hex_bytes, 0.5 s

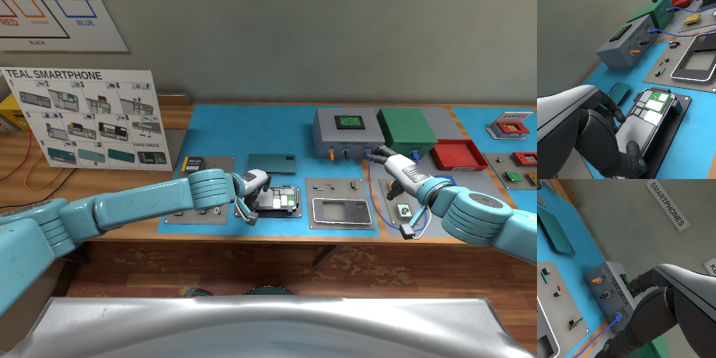R 295 459 296, 6 90 44, -36 -39 85, 96, tips 15 -12 123, 21 106 124, 4 106 125. L -21 529 265, 14 99 -4, -47 3 -88, 21, tips 17 -22 107, 17 -72 108, 6 -44 74. Base. Head 0 58. Camera 586, 0 85 53, 100 0 0

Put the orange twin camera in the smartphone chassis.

8008008008008008000008008008008008008008008008005A899F7A771E902C7BC8B800800800800800800800800800800800800800800
